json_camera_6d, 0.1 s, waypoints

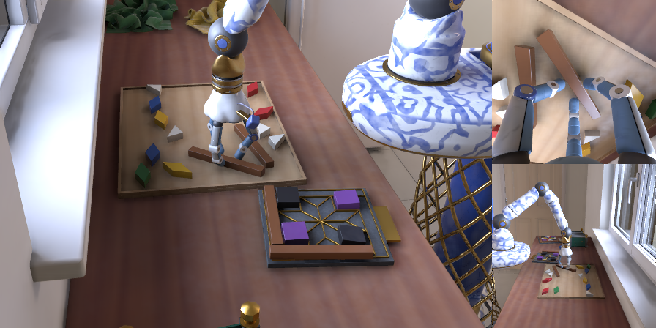R -40 -21 1208, -3 84 54, -100 2 -8, 33, tips 0 -25 146, 22 12 147, -21 12 146. Base. Camera 667, 3 -84 -54
{"arm": {"position": [-0.040, -0.021, 1.208], "rotation": [0.077, 0.536, -0.841, -0.997, 0.017, -0.081], "gripper": 0.033, "thumb": [0.000, -0.025, 0.146], "index": [0.022, 0.012, 0.147], "middle": [-0.021, 0.012, 0.146]}, "base": [0.000, 0.000, 0.000]}

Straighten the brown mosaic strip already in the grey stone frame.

{"arm": {"position": [-0.035, -0.035, 1.193], "rotation": [0.078, 0.536, -0.841, -0.997, 0.019, -0.080], "gripper": 0.033, "thumb": [0.000, -0.025, 0.146], "index": [0.022, 0.012, 0.147], "middle": [-0.021, 0.012, 0.146]}, "base": [0.000, 0.000, 0.000]}
